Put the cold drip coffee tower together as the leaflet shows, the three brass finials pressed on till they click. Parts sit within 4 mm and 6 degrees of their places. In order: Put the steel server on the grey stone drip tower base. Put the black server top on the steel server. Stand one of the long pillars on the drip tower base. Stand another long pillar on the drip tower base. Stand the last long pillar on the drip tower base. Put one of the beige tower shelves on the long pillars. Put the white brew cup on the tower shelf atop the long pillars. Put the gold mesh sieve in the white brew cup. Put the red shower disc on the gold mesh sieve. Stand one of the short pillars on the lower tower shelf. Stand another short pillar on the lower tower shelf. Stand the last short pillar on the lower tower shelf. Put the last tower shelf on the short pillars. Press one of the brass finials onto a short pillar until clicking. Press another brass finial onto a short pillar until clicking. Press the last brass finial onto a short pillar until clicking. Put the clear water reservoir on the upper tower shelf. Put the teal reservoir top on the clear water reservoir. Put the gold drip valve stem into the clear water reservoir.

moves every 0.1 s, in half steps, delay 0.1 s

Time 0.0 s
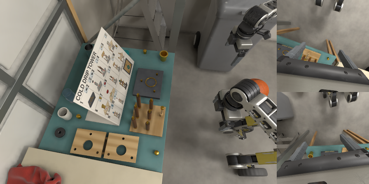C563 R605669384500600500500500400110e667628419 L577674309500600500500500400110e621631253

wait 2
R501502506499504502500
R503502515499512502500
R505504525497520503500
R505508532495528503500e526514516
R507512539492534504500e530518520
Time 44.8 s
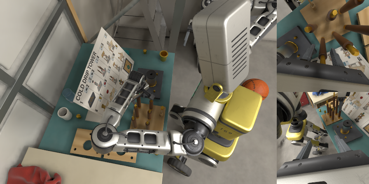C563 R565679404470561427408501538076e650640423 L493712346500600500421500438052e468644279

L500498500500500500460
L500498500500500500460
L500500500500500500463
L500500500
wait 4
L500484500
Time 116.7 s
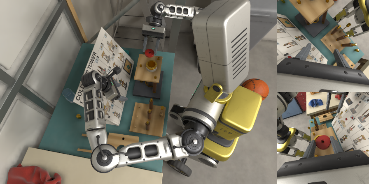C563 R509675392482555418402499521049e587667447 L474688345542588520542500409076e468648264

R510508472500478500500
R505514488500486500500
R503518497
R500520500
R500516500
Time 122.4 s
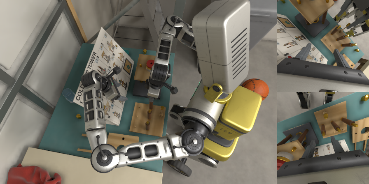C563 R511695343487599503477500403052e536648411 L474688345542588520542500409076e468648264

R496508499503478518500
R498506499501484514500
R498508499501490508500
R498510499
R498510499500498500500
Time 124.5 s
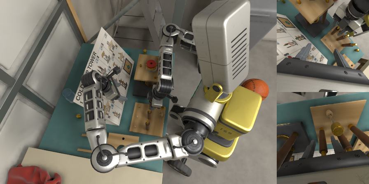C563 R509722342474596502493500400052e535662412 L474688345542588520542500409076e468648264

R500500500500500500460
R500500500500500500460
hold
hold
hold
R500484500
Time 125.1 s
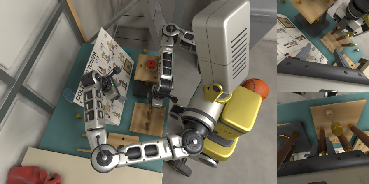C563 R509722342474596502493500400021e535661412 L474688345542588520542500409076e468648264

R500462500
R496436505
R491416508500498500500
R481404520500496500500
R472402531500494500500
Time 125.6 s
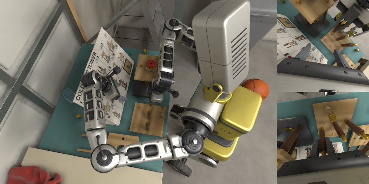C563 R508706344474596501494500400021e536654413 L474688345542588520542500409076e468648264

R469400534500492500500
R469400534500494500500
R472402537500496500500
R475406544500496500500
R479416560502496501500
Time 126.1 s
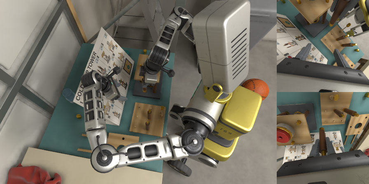C563 R500679353474596499500499400021e542643418 L474688345542588520542500409076e468648264

R484430577502496501500
R486450592
R490466600500498500500e551490545
R494478596e557484541
R497488583500498500500e546494532
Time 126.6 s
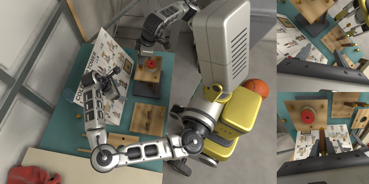C563 R496664377474596499503499400021e553638427 L474687345542588520542500409076e468648264

R497502557
R496512536
R499518517
R499522504502500501500
R500518500
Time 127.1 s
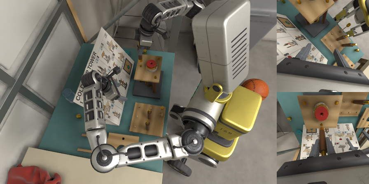C563 R496666388473596498504499400021e561639433 L474688345542588520542500409076e468648264

R500512500
hold
hold
hold
R501502498
R501506498
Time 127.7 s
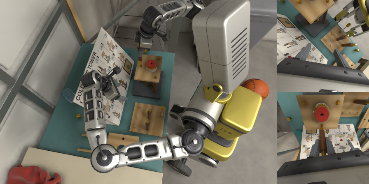C563 R496668388473596499504500400021e561641434 L474688345542588520542500409076e468648264

R501510498
R500512497
R498512499
R500512500
R500512500
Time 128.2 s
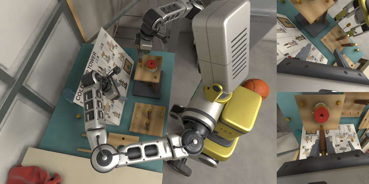C563 R496671388473596499504500400021e561642434 L474688345542588520542500409076e468648264

R500510500
R500510500
R500512500
R500512500
R500510500
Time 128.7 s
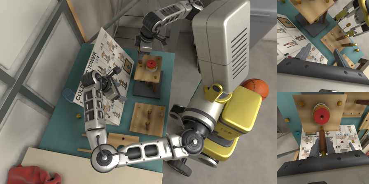C563 R496674388473596499504500400021e561644435 L474688345542588520542500409076e468648264

R500510500
R500512500
R500512500
R500510500
R500508500
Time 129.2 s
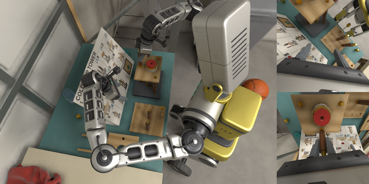C563 R496677388473596499504500400021e561645435 L474688345542588520542500409076e468648264

hold
hold
R500504500500500500523
hold
R500502500
hold
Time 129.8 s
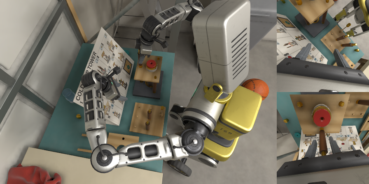C563 R496678388473596499504500400044e561646436 L474688345542588520542500409076e468648264

R500490500
R500474500
R500454500
R500434500
R501426498
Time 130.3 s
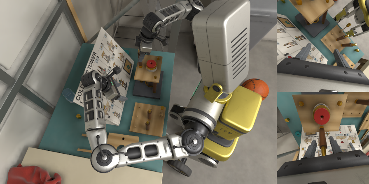C563 R496672388473596499504500400044e561643435 L474688345542588520542500409076e468648264

R501430496500498500500
R502444488500496500500
R502458476500494500500
R505476460500492500500
R507496438500490500500
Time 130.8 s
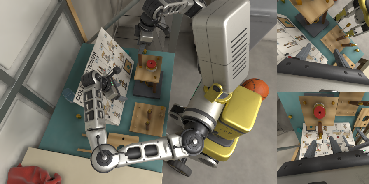C563 R496656385473596498507500400044e559635430 L474688345542588520542500409076e468648264

R509518420500488500508e475490474
R509536410500488500500
R512550406500486500500
R515558409500482500500
R517564416498478499500
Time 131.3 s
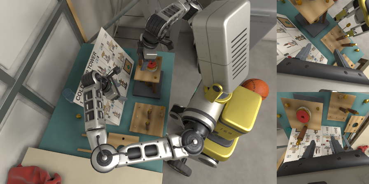C563 R499662364474596495518500402052e551633423 L474688345542588520542500409076e468648264

R519572423498474499500
R521576427500472500500
R521576427500468500500
R520572426500468500500
R515566425500470500500
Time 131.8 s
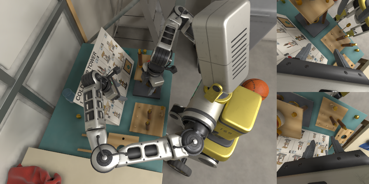C563 R504681342476596489542500409052e541641415 L474688345542589520542500409076e468648264

R510556434498474499500
R507544454498480499500
R504536473500486500500
R503526487
R501520496500498500500
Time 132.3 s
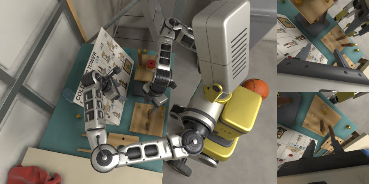C563 R507696327479597484561500420052e533648406 L474688345542589520542500409076e468648264

R500514500
R500508500
hold
hold
R499514502
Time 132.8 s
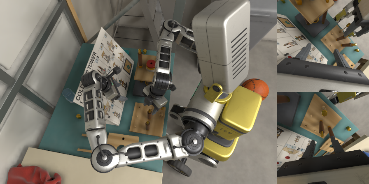C563 R507699326479597484561500421052e533650406 L474688345542588520542500409076e468648264

R499530502
R498552499
R498570499499498502500
R500574500
R499566502
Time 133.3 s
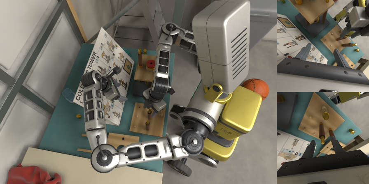C563 R507710326479597484562500421052e532655406 L474688345542588520542500409076e468648264

R500548500
R500532500
R500516500
R500504500
hold
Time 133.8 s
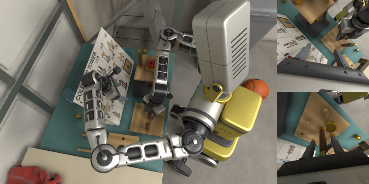C563 R506721326479596483562500421052e532662406 L474688345542588520542500409076e468648264

R500500500500500500460
R500500500500500500460
R500500500500500500469
hold
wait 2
R500482500
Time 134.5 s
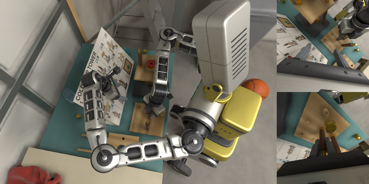C563 R506721326479596483562500421021e532662406 L474688345542588520542500409076e468648264

R500462500
R501438506500502500500
R503420513500504500500
R507408529500510500500
R510408547500516500500
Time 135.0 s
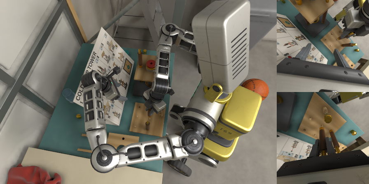C563 R507709328479596484561500421021e533655407 L474688345542588520542500409076e468648264

R513412563500520500500
R517416571500522500500
R520416570501518498500
R522412565501516498500
R520408561500514500500e551456536
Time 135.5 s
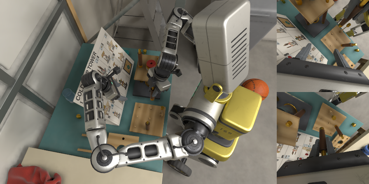C563 R511685344476596487546500411021e544643420 L474688345542588520542500409076e468648264

R520410561500512500500e553458533
R521420572501512498500
R520434583501514498500
R515452598500520500500
R514470607500522500500
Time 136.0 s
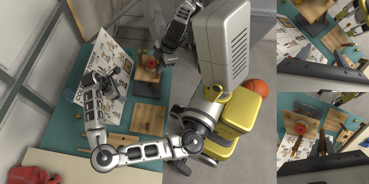C563 R517662363475596491535500406021e559635430 L474688345542588520542500409076e468648264

R513488611501524498500
R509500608501524498500e575514538
R507512599500524500500e578506531
R505520582500522500500e563512523
R504528552501516498500
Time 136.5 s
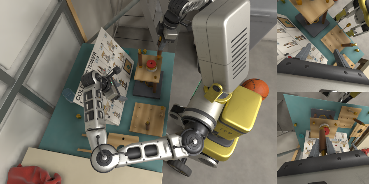C563 R520659392474596496514499401021e579638441 L474688345542588520542500409076e468648264

R501530527501512498500
R501526511
R500522503
R500516500
R500512500
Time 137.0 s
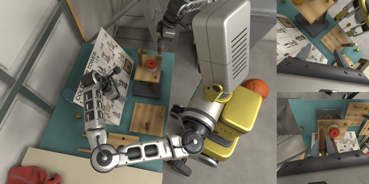C563 R521666400474597499504500400021e584643444 L474688345542588520542500409076e468648264

hold
hold
hold
R500502497
R500504497500500503500
R501508498
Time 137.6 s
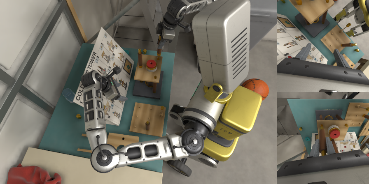C563 R521668400474597499504500400021e585643444 L474688345542588520542500409076e468648264

R501508498
R500510500
R500512500
R500512500
R500512500
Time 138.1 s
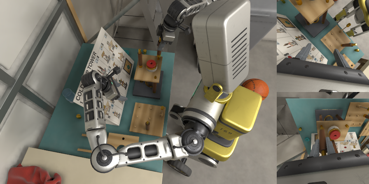C563 R521671399473596499504500400021e585645445 L474688345542588520542500409076e468648264

R500510500
R500510500
R500512500
R500512500
R500510500
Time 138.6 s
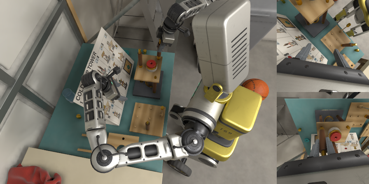C563 R521674399473596499504500400021e586646445 L474688345542588520542500409076e468648264

R500510500
R500512500
R500512500
R501510498
R501508498
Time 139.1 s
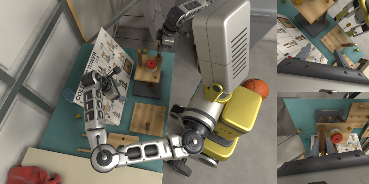C563 R521677399473596499504500400021e586648446 L474688345542588520542500409076e468648264

hold
R500502500
R500500500
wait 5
R500500500500500500523
hold
hold
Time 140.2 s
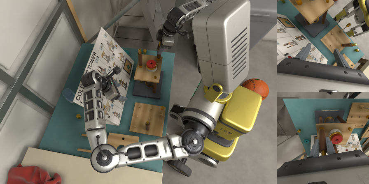C563 R521677399473596499504500400029e586648446 L474688345542588520542500409076e468648264

hold
R500492500
R500476500
R500452500
R500428500
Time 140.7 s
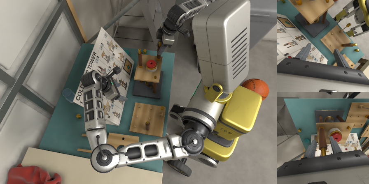C563 R521674399473596499504500400044e586647445 L474688345542588520542500409076e468648264

R498420499
R498428493501498498500
R495442478501494496500e478454479
R491454457502490491500e473440470
R488466436501486486500e453442459
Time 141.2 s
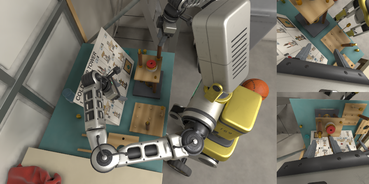C563 R520655396475597498508500400044e581637441 L474688345542589520542500409076e468648264

R483478414502482481500e439442448
R480492398504478480508e428448436
R481502394504478480500e422460431
R481510397504480483500e423476430
R480518398503482487500e427484428
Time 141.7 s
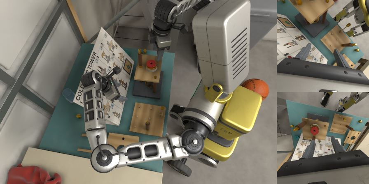C563 R515652371493600499526501403052e564622426 L474687345542588520542500409076e468648264

R481528400502486491500e436492430
R483538401501490496500e445498434
R485548405499492502500e453504441
R485558411496496507500e461510453
R487566415495498512500e466514457
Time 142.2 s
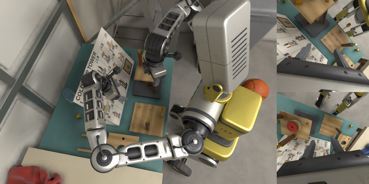C563 R511662343498600500536501407052e547620407 L474688345542588520542500409076e468648264

R485570418493494515500e469516459
R483570419492488516500
R482572421490480518500
R481574425489476517500
R484574435490474515500
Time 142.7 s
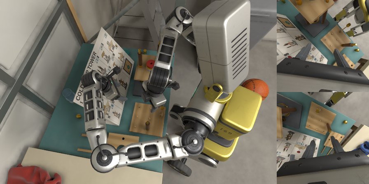C563 R506681321485599493546501411052e538625395 L474688345542588520542500409076e468648264

R486568450491476514500
R491556470494480508500
R496542486496486505500
R498528496
R500520500500498500500
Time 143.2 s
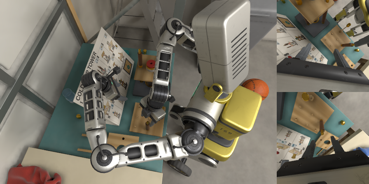C563 R504697311479597485561500421052e532634390 L474688345542588520542500409076e468648264

R500512500
R500508500
hold
hold
hold
R500514500
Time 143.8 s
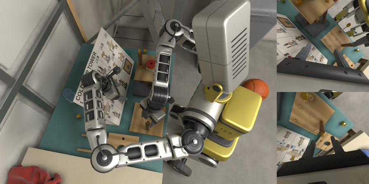C563 R504699311479597484561500421052e531636389 L474688345542588520542500409076e468648264

R499530502
R500552500
R500568500499500502500
R500572500
R500566500e490524490
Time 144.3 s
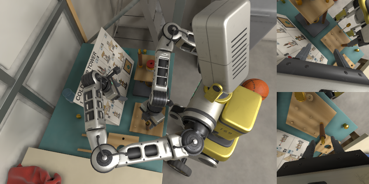C563 R504710311479597484561500421052e529640389 L474688345542588520542500409076e468648264

R500550500e494516492
R500532500
R500514500
R500504500
hold
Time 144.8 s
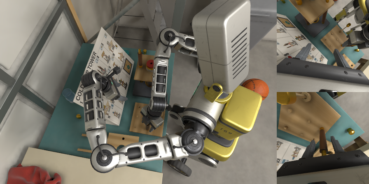C563 R504721311479596484561500421052e528645387 L474688345542588520542500409076e468648264

R500500500500500500460
R500500500500498500460
R500500500500500500460
hold
R500500500500500500500
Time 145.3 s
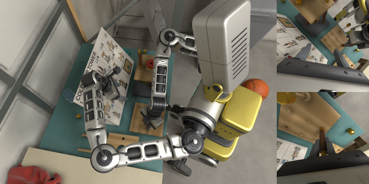C563 R504721311479596484561500421021e528645387 L474688345542588520542500409076e468648264

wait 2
R500484500
R499466502
R500448503
R501436506500502500500
R502420520500504500500
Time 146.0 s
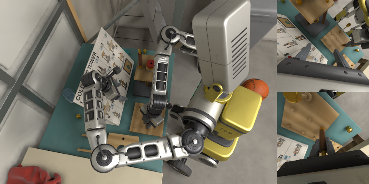C563 R504715312479596484562500421021e529642389 L474688345542588520542500409076e468648264

R505412538500506500500
R509416559500508500500
R511424571500508500500
R512430580501510498500
R513434583501510498500
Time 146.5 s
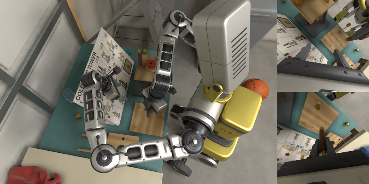C563 R506693324477596485557500418021e536632401 L474688345542588520542500409076e468648264

R512432580500512500500e556472561
R511428579500514500500
R514428578501516498500
R515432582501516498500
R518442585501514498500
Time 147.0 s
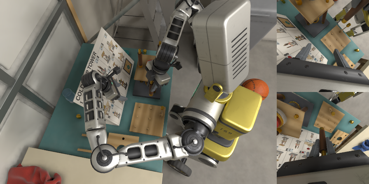C563 R509673346476596488547500411021e551626418 L474688345542588520542500409076e468648264

R521454585500512500500
R520470573500510500500e557502541
R516484560501508498500
R510500539501506498500
R506514521
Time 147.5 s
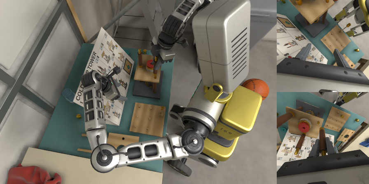C563 R514662366475596490537500407021e567626430 L475688345542588520542500409076e468648264

R502520507500502500500
R499520502
R500516500
R500512500
hold
